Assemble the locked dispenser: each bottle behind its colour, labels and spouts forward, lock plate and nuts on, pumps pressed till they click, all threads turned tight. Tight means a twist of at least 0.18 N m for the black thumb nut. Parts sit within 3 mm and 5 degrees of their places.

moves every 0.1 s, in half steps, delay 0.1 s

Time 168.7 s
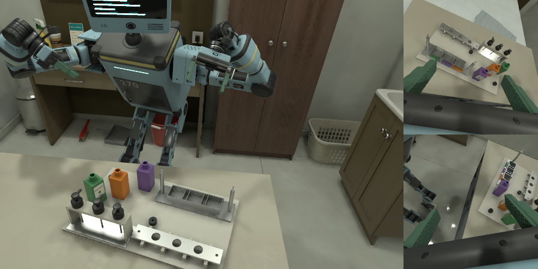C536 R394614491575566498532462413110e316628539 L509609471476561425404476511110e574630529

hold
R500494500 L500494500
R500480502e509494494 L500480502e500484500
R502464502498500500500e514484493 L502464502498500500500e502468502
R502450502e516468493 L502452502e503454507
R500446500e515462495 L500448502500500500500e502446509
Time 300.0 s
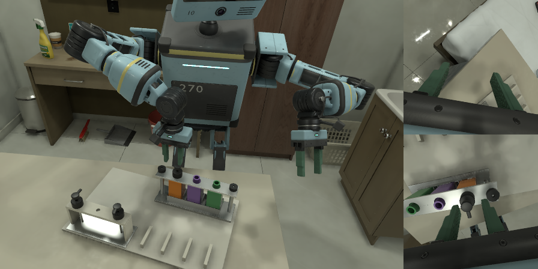C536 R484654425503600499404503529036e418572458 L589643404507582443416475453070e646612481

R409510465
R407512465e450514523
R407512465e452516523
R408510463e459516520
R405514464
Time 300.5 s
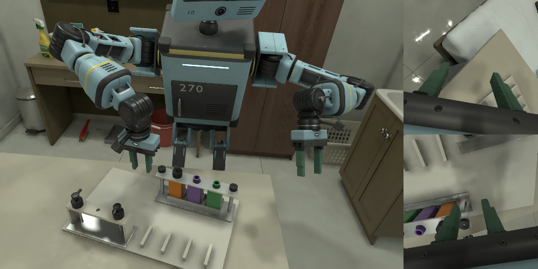C536 R460655415502600500405502530036e404576464 L589643404507582443416475453070e646612481

R408512463
R407514465500502502500
R407510465
R407510465
R411512465e480534506
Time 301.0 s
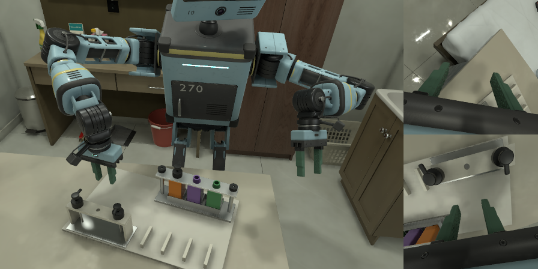C536 R435658405502600500405502531036e395582468 L589643404507582443416475453070e646612481

R419510467
R440508475
R462504484
R483502492
R494500499
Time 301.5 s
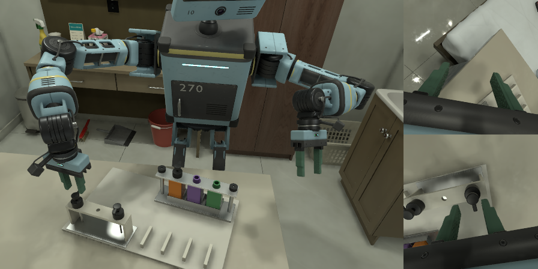C536 R416661397502600500405502530036e392589469 L589643404507582443416475453070e646612481

R500500500
hold
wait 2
R500506500
R500514500
R502526500500502500500
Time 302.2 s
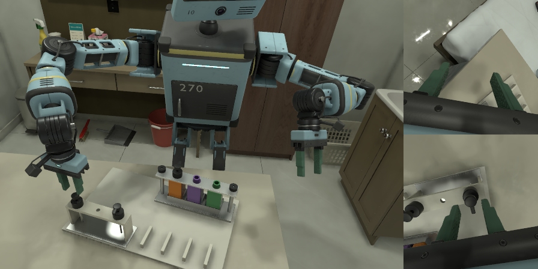C536 R415661397501600499405502530036e392589469 L589643404507582443416475453070e646612481

R502536500
R500538500500500502500
R500534500
R500522500
R500512500
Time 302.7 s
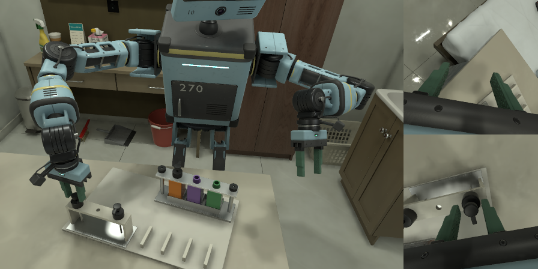C536 R416670397501600499405501531036e393593468 L589643404507582443416475453070e646612481

hold
R500502500
R500500500500500500464
R500500500
hold
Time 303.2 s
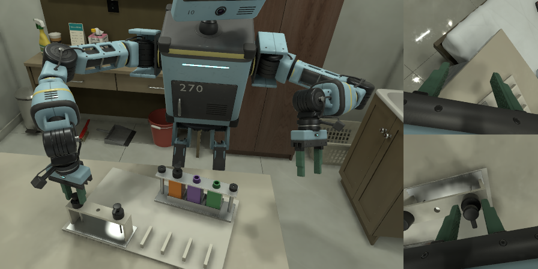C536 R416671397501600499405501531032e393593467 L589643404507582443416475453070e646612481

hold
hold
hold
R500484500
R500464500
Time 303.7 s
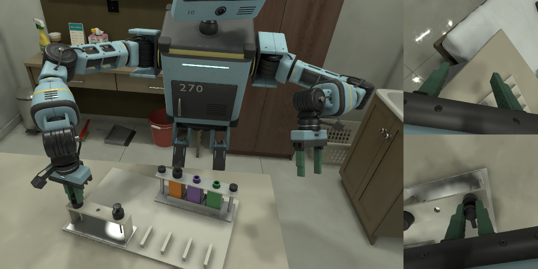C536 R416671397501600499405501531018e393593467 L589643404507582443416475453070e646612481

R500436498
R500414500
R500398500
R504400501e506452509
R520410504
